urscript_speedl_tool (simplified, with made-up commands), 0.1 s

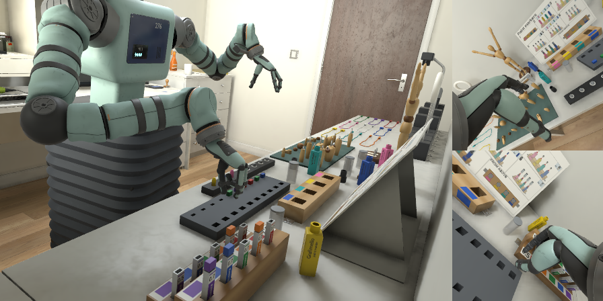R 39 301 680, 2 100 -1, 82 -2 -57, 9, tips 13 24 105, 13 54 105, 6 36 62. L 151 130 1239, 0 100 0, -91 0 40, 81, tips 13 10 103, 18 -89 104, 3 -90 105. Base. Camera 396, 3 29 96, 100 -10 0

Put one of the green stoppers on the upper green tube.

right: speedl(in_tool([0.206, -0.123, 0.057, 0.00, 0.00, 0.00]), a=5)
right: rq_move(225)
right: set_thumb([0.000, 0.000, 0.000])
right: set_index([0.000, 0.000, 0.000])
right: set_middle([0.000, 0.000, 0.000])
left: speedl(in_tool([0.000, 0.000, 0.000, 0.00, 0.00, 0.00]), a=5)
left: rq_move(0)
left: set_thumb([0.000, 0.000, 0.000])
left: set_index([0.000, 0.000, 0.000])
left: set_middle([0.000, 0.000, 0.000])
set_base([0.000, 0.000, 0.00])
